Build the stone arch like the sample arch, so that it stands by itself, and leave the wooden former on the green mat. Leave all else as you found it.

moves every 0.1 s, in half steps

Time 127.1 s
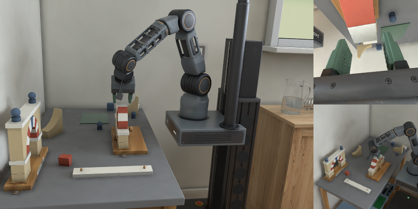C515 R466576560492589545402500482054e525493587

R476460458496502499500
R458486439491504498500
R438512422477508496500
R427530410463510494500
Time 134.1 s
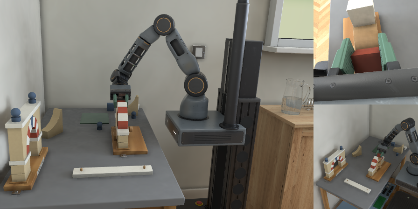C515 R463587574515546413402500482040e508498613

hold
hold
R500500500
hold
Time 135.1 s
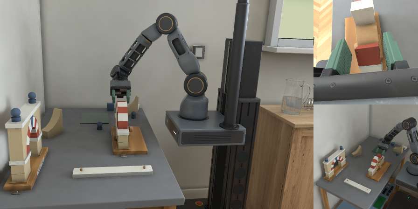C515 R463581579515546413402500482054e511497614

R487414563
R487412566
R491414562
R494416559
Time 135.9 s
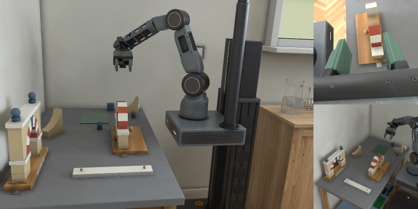C515 R462550611515546413402499483054e524492620

R517500624502504501500
R515516619510520501500
R512526611520538501500
R508532600527546500500
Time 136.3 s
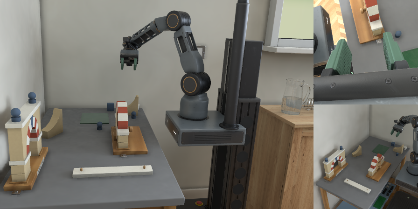C515 R465553635499554416400500501054e525493628

R506536590530550497500
R504538583529552494500
R505538579529552494500
R506538575529552491500
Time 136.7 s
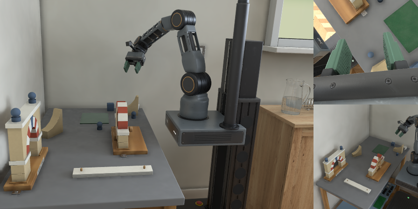C515 R466559651477569431405500532054e531491629

R506538572529552488500
R506540569526552485500
R506540566523552483500
R507542565523552480500
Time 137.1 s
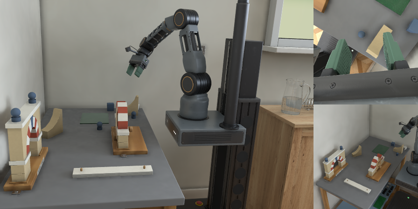C515 R468568667463584460427500568054e534490628

R510544565521552479500
R511546563520552477500
R511548560517552475500
R511552557514552472500
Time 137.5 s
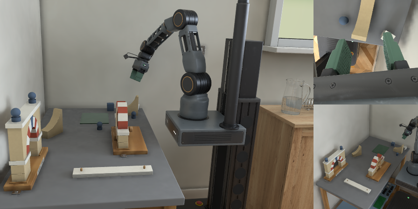C515 R470578680468593484457500591054e533491629

R511556557511550472500
R512560556509550471500
R513566552507552471500
R512576545504552471500
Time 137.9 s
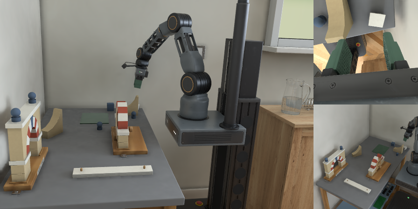C515 R473591691485599498493501600054e527495637

R512586537502548473500
R509592524500540476500
R505588512499528483500
R502576504499514492500
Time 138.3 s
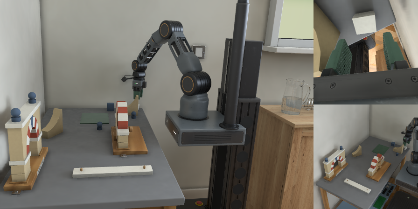C515 R475609696500600500519500598054e518504647

R502558501
R501530498
R501510498
hold
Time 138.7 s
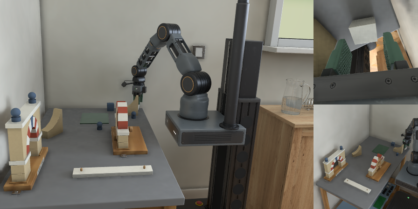C515 R475615696500600500519500598054e515508650

hold
R499518502
R498534499
R498542499
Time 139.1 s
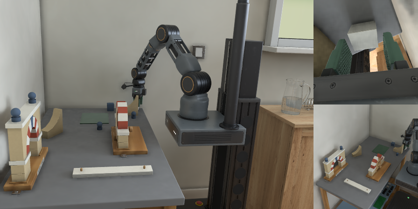C515 R475620696500600500519500598054e514509651

R500534500
R499526502
R500520500500500500460
R500512500500500500460
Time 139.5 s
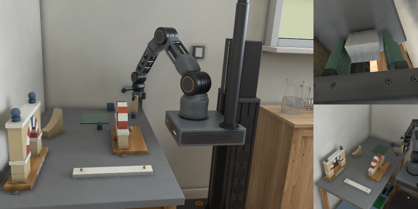C515 R475625696500600500519500598054e512513653

R500506500500500500460
R500502500500500500460
R500500500500500500460
R500500500500500500490
R500500500500500500490
R500500500500500500490
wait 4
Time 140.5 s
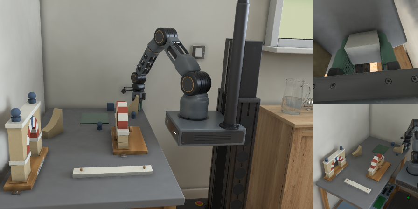C515 R475626696500600500519500598040e511513654

R500476500
R500448500
R498414499
R500394494
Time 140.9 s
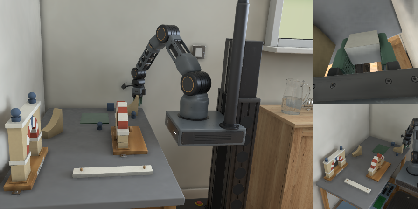C515 R475616696500600500519500598040e515508650

R499380483
R498378472498502499500
R497380460500510497500
R498384451498516496500
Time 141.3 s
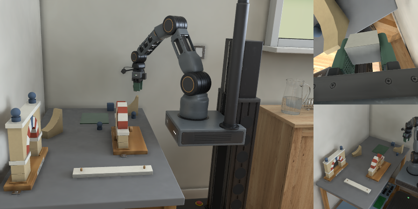C515 R474591691500600500522500598040e523497638

R497386436498520493500
R495392429497524492500
R495398421497526492500
R496404417495528493500
